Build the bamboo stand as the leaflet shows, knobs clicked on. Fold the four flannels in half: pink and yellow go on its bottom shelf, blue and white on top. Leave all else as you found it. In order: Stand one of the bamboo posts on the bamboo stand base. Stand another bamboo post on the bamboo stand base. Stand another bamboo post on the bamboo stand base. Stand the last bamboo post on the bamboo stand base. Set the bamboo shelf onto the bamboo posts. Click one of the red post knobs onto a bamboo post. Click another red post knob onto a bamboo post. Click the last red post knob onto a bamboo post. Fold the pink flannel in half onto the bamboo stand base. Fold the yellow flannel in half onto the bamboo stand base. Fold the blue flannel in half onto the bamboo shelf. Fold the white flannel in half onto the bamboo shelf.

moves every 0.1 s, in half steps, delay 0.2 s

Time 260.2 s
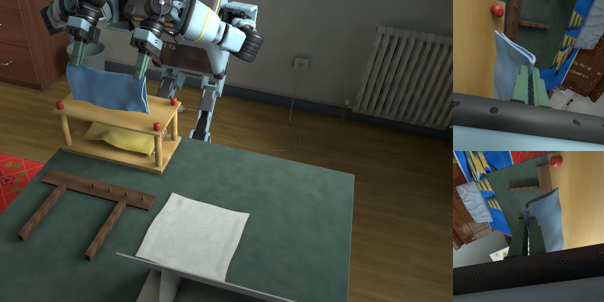C540 R397667531483576438520565574005e359668610 L445667517479577439480436426004e522659569

R498506500 L498506500
R496514497 L496514499
R495526495 L494526499
R493532494498500500500 L493536496500498502500
R493534496 L493538496
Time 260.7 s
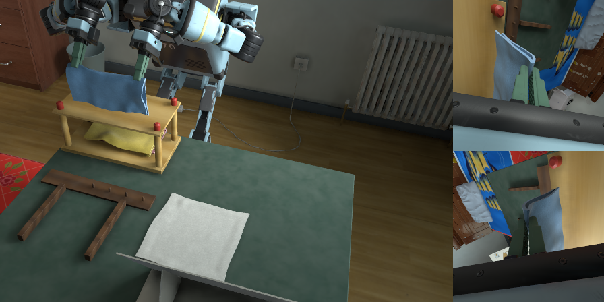C540 R396669530483576437520565574005e359670610 L444669517479576439480436426004e522661568

R495534497498498500500 L494534499
R498528502496498501500 L497530504498500502500
R501524506 L500526508
R504522511496500501500 L501522513496500501500
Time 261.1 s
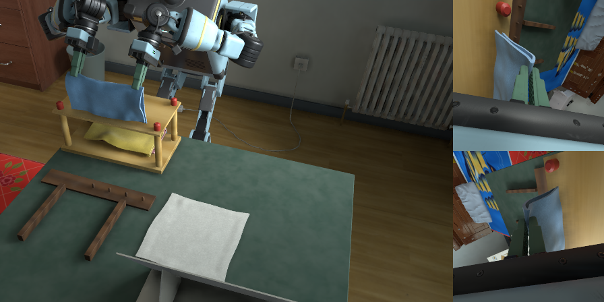C540 R395677530484575436519566573005e356675611 L443677516479576439482435426004e523665567

R503522515494500501500 L503520515494500501500
R505520517493500503500 L505520517493500503500
R504518519491500502500 L506520520493500503500
R506518520491500502500 L508518522491500502500
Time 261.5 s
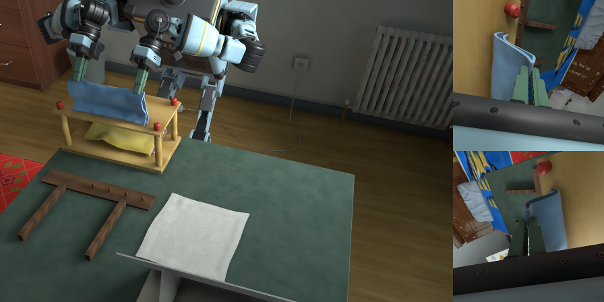C540 R396681532483573433519569570005e352679613 L443681519478574436482432428004e526669567

R506518522491500502500 L506518522491500502500
R506518522491500502500 L506520522491500502500
R506518522491500502500 L506520522491500502500
R506518522491500502500 L506518522491500502500e514506501
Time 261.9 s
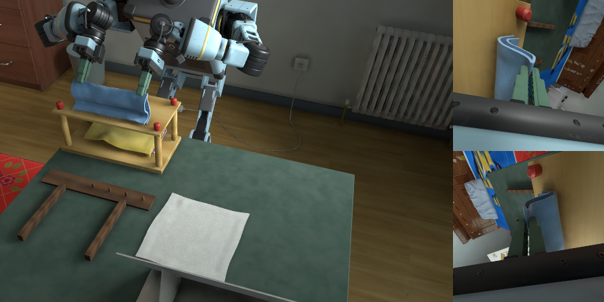C540 R397685537482568429517573566005e349684615 L444685524477569431484428433004e530672567

R506520522491500502500 L506518522491500502500e516506501
R506518522491502502500 L506518522491500502500e514508501
R506518520493502503500 L506518522493500503500
R507518518493500503500 L506518520494500501500
